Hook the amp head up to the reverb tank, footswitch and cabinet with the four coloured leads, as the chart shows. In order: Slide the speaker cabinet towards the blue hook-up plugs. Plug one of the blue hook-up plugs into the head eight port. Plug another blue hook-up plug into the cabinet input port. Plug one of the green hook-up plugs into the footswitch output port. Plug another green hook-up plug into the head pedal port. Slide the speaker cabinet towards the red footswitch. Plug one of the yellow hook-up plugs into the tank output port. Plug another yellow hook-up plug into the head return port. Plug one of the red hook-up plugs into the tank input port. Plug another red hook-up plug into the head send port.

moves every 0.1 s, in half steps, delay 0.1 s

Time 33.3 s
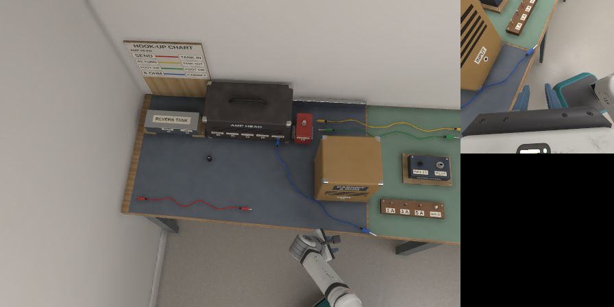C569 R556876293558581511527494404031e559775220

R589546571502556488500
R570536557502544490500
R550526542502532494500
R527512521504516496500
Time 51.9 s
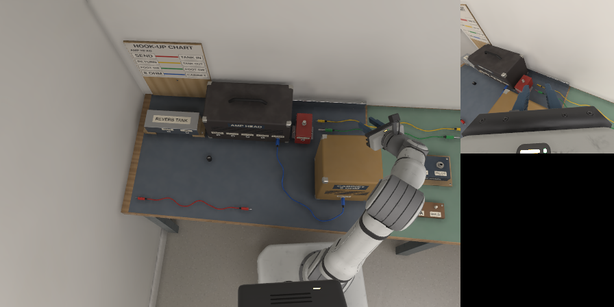C569 R582814388465559573591502542031e562712293

R498500500 B510484471
B504484484
R496498498
R496496498
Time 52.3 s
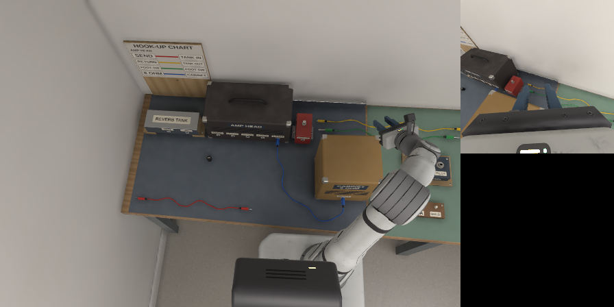C569 R591814389471559575594502535031e566712296

hold
R500500502
hold
hold
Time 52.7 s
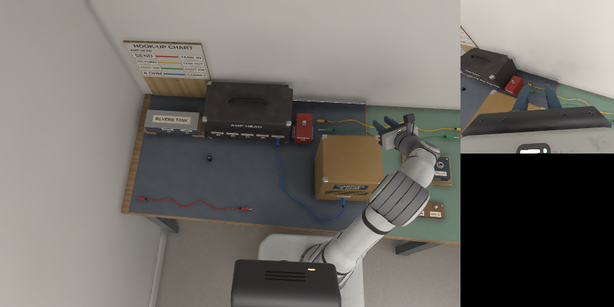C569 R591813388471559576594502535031e565712296

R495514520498488498500 B500500500
R488528546496472496500
R483550575494456494500
R477564589494444492500
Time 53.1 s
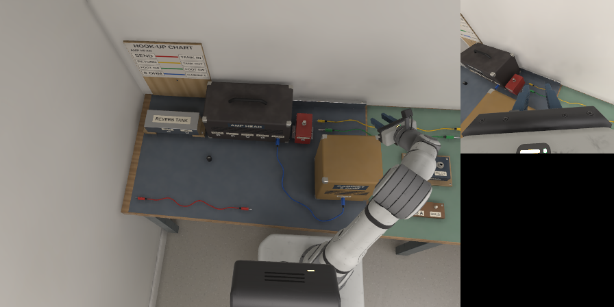C569 R590817394463560571589501546031e568714301

R475576591494438490500
R475586589494436490500
R475596577494436490500
R476606563496438490500
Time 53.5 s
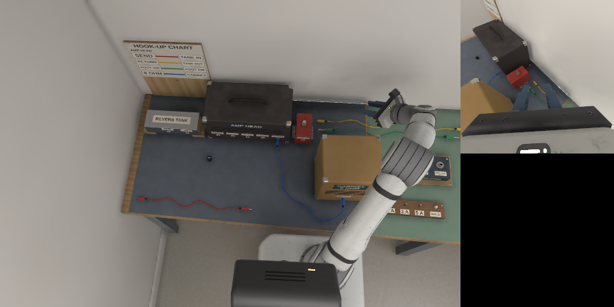C569 R585833412442566547562499579031e579730323

R476616545496440490500
R479624531496440492500
R481628517496442492500
R482628507498444492500
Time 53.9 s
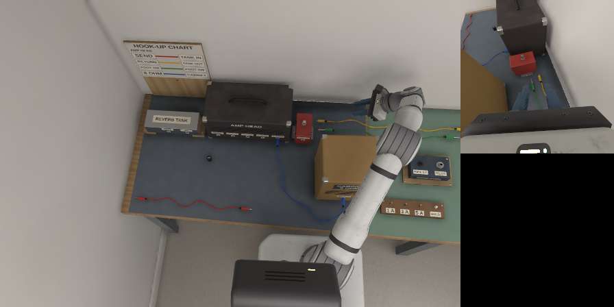C569 R580856421432571517523499597031e584754343

R484620499498448492500
R484610495498454494500
R490588496498464496500
R492564494500474496500
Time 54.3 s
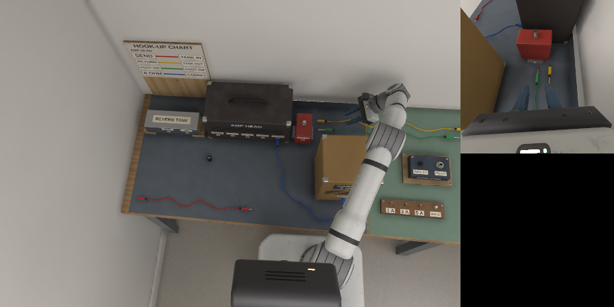C569 R577880421433574492489500599031e584779355

R496532496
R498512498
R500500500500500500500
hold
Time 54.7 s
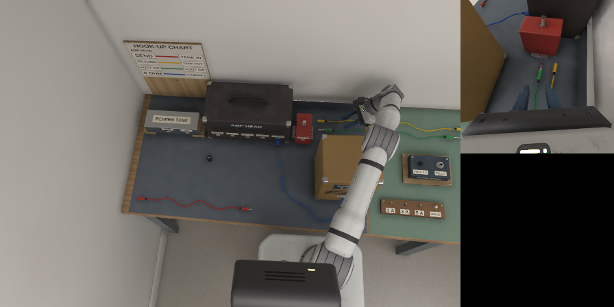C569 R576886420435575487480500598031e583788358

hold
R480516497500504500500
R460532495500506500500
R444550494500508500500
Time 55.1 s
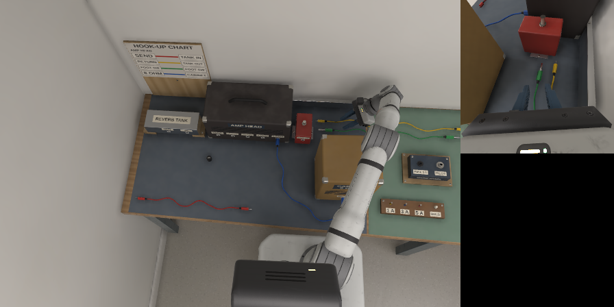C569 R574888420435575488482500598031e583788358

R446552496500510500500
R460546497500508500500
R474532499
R486524499
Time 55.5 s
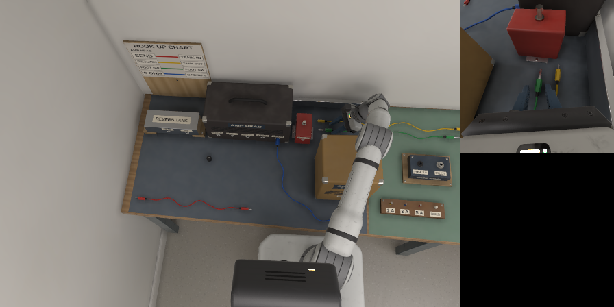C569 R564897419435575491487500599031e579790360

R490520500500500500468
R494512500
hold
R498504498
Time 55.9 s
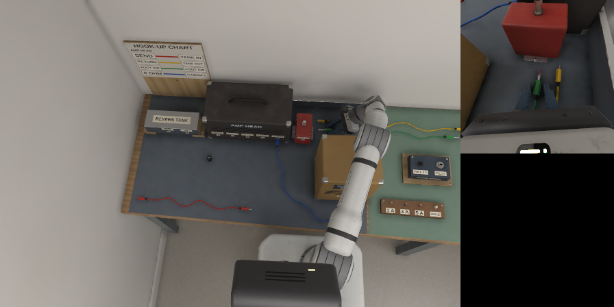C569 R563900419435575491487500599021e578792361

hold
hold
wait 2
R498474498
R500442500500504498500
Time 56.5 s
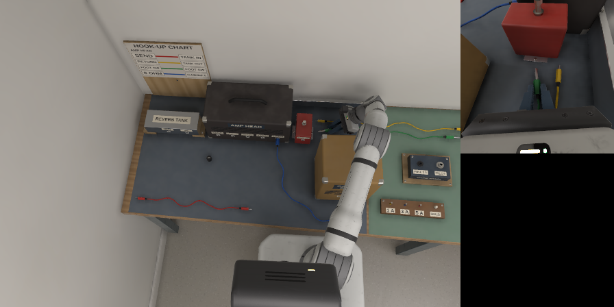C569 R563900419434575491487500599013e578792361

R504398510502522490500
R503376518505544484500
R487364524507558478500
R465372523507564476500
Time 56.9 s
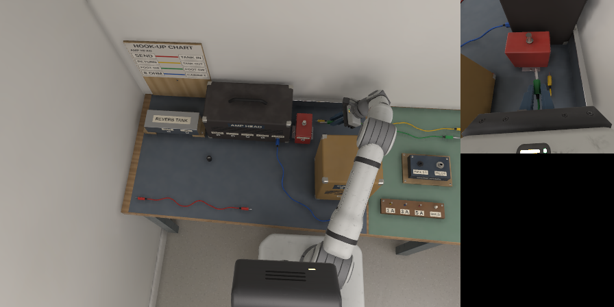C569 R563880421440580506507498600013e576773357

R443382520511566476500
R433392514513566476500
R426402503517566475500
R424414493519564473500
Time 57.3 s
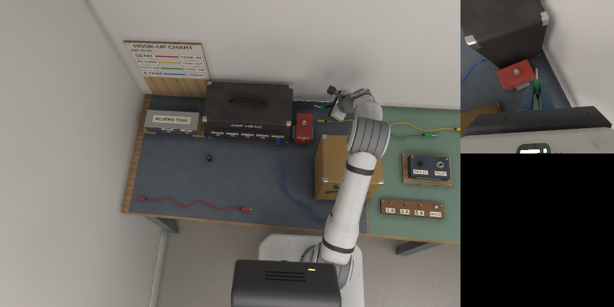C569 R552857425463586535549486586013e562742344

R427428479521562473500
R433444464521560473500
R444466448521556473500
R452486436521552475500
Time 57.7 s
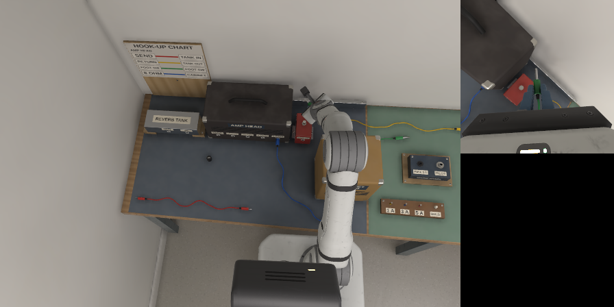C569 R538844419499583556575464556013e542725328

R463512423521550475500
R471534413521548477500
R479560407519544479500
R485580411519538485500
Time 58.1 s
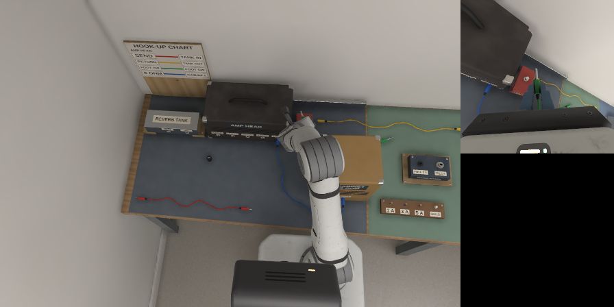C569 R531847403531572562581445522013e527722323

R493600422514530491500
R496612434512524496500
R504620450510518500500
R507622462510514504500
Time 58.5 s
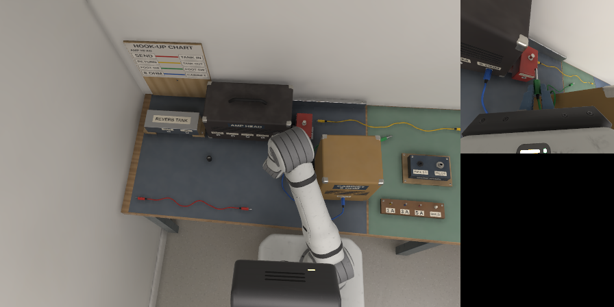C569 R529866388548563561580439500013e511735335

R511616474508510506500
R513598486506506508500
R512560510504504506500
R509526528
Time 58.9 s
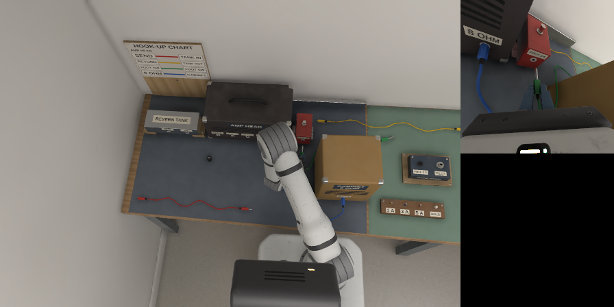C569 R532888384549562562582443492013e503757348

R503504526
R502500510
hold
hold
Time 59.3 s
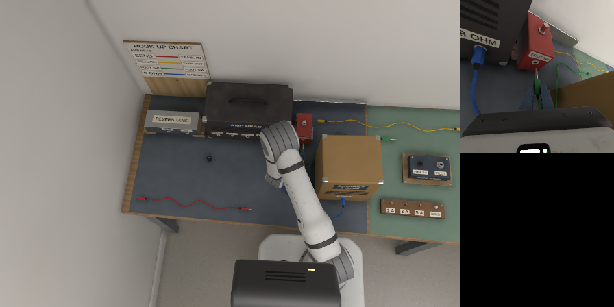C569 R532890388549562561582444492013e505760351

hold
hold
R500498504
R502500510
R502500512
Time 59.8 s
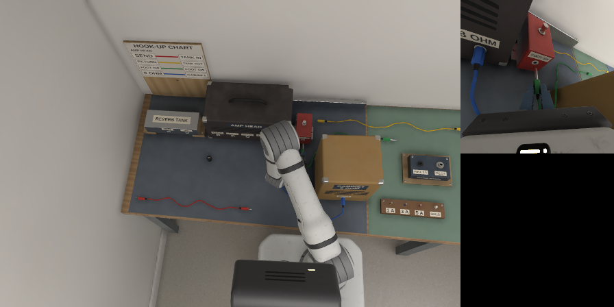C569 R532889388549562561582444492013e505760351

R502500512
R502498512
R504498512
R504500512
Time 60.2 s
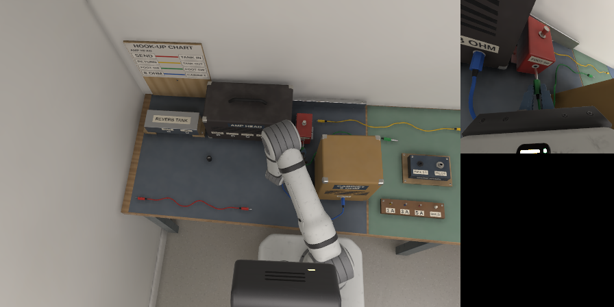C569 R533889391549562561582443492013e506760352

R502500512
R499500514
R501500518
R501500524502498500500
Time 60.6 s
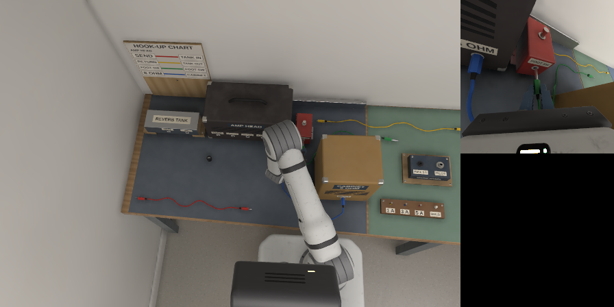C569 R533889391549562561582443492013e507760352

R503500528
R500502502500500500500
R500502504502498500500
hold
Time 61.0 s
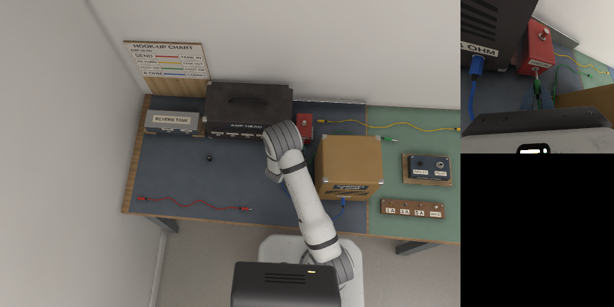C569 R532889392549563560582444492013e507759352

hold
R502500500
hold
hold
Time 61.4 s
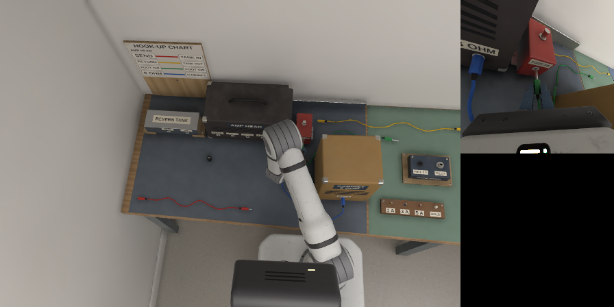C569 R533889392549562561582443492013e507760352

R500500498502500500500
R500500496
hold
hold
hold
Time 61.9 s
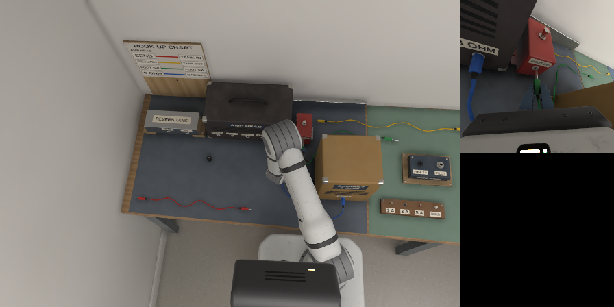C569 R533890392549562562582444492013e507760352

hold
R500500502
R502500506
R502500506
R502498506
hold
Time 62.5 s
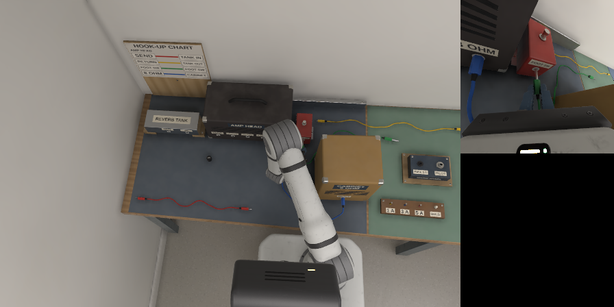C569 R533890392548562562582444492013e507760352

R502500504
hold
R502500502
R502500502
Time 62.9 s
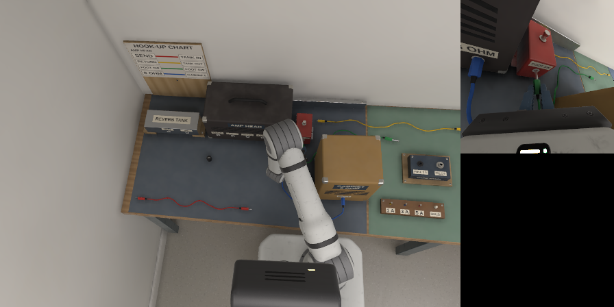C569 R533889393548562562582444492013e507760352

R502500504
R502500506
R502500506
R502500506
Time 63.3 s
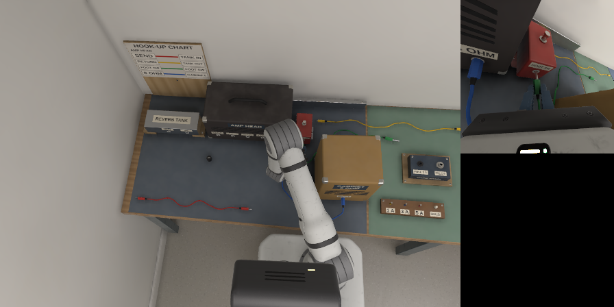C569 R533890394548562562582444492013e508760352

hold
R502500506
hold
R502500506
R502500508
hold
R500500506
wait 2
R500500508
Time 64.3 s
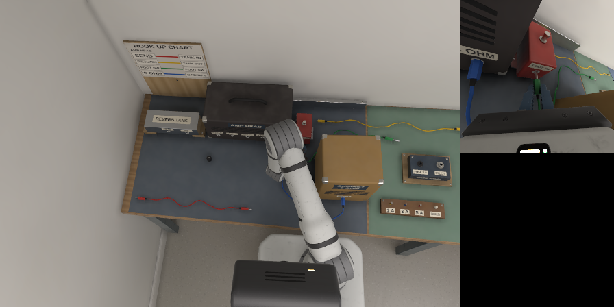C569 R533890394549562561582444492013e508760352

hold
R502498510
hold
R502500510
R502500512500500500500
R502500512500502500500
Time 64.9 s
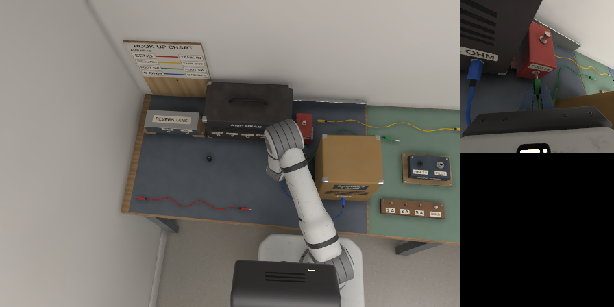C569 R533889394549563561582444492013e508760352

hold
R500500508500500500500
hold
R502500508
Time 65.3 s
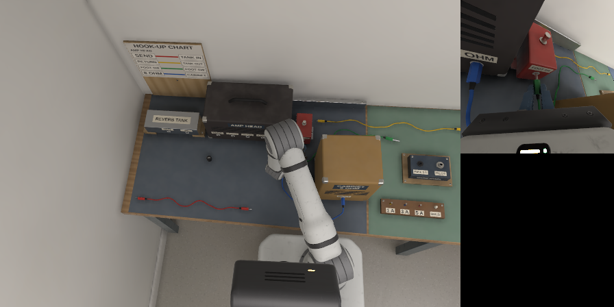C569 R533889395549563560582444492013e508760352

R502500508500500500500
hold
R502500510500502500500
hold
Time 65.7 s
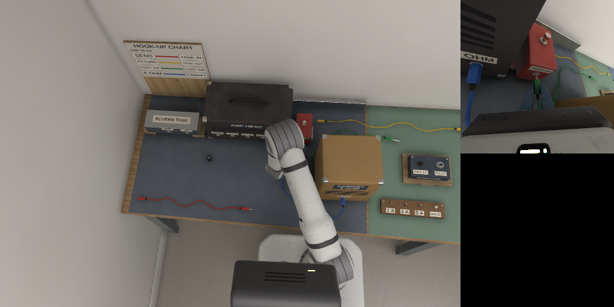C569 R533889395549564559582444492013e508760352

R502500510500500500500
R500500510500500500500
hold
R502500510500500502500
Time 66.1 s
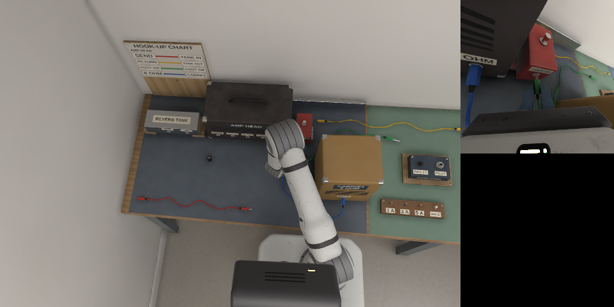C569 R533889396550564558582443492014e508759352

R502500512
R502502512500500500500
R502502510500502500500
hold
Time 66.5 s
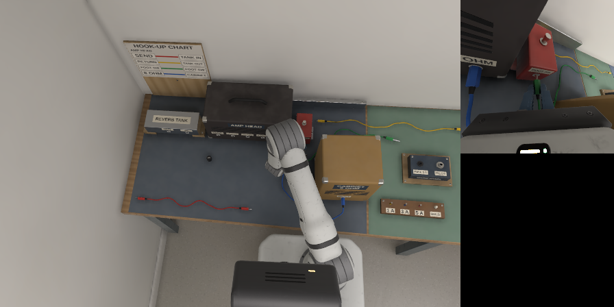C569 R533889396550565557582444492013e509759352

R502500508498500500500
hold
hold
R502502510
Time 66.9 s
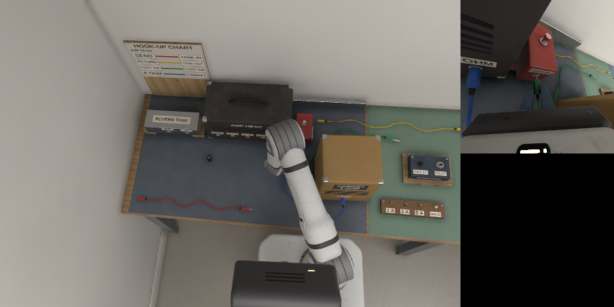C569 R533889396551566556582444492013e509759352

R502502510500502500500
R502502508
hold
R502502506
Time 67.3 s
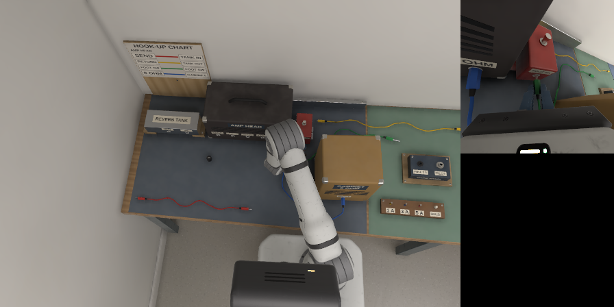C569 R533889396551566555582443491013e509759352

hold
hold
hold
R502500506
R500500500
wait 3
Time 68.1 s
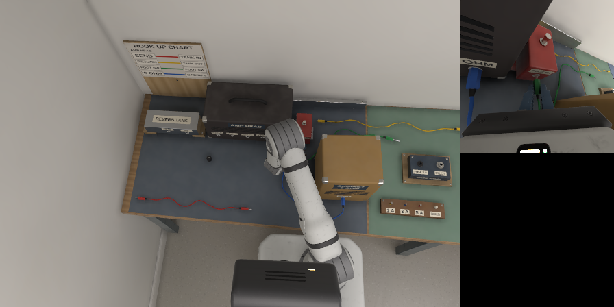C569 R533889396551566555582444491013e509758352

hold
R500500502
R502500506
R502500512502498500500
R503500516
R503500522
